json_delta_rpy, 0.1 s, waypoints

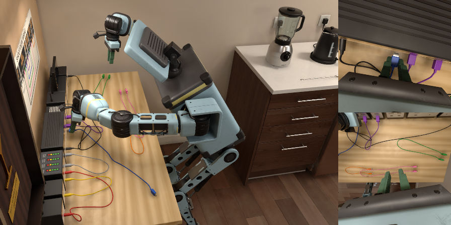R 414 -286 319, 14 2 -99, 21 -98 1, 23. L 646 -61 51, 34 0 -94, 0 -100 0, 19. Base. Camera 508 1364 1184, -21 -78 -59, -97 22 5

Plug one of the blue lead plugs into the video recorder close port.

{"right": {"position": {"x": 0.1, "y": 0.1, "z": 0.1}}, "left": {"position": {"x": 10.2, "y": -0.3, "z": -2.0}, "rotation": {"roll": -0.1, "pitch": -0.1, "yaw": 0.0}, "grip": 0.09}, "base": {"forward": 0.2, "left": -0.1, "turn_left": 0.0}}
